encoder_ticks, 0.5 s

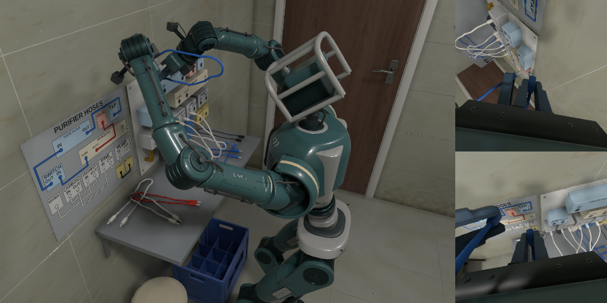R joints 147 -12 -100 50 104 -89 61, 490 97 1370, 73 -4 -68, -3 -100 2, 13. L joints 130 41 -81 68 131 -73 100, 511 139 1425, 44 -77 -45, 60 -12 79, 14. Torso joints 375. Base. Camera -62 955 1763, 30 -78 -56, -93 -37 1
3715,1915,911,2617,3227,1038,2740,13,3526,2516,1129,2827,3538,1220,3188,14,375,0,0,2048

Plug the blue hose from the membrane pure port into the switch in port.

3715,1915,911,2616,3227,1038,2739,0,3530,2514,1132,2786,3540,1154,3152,0,375,0,0,2048
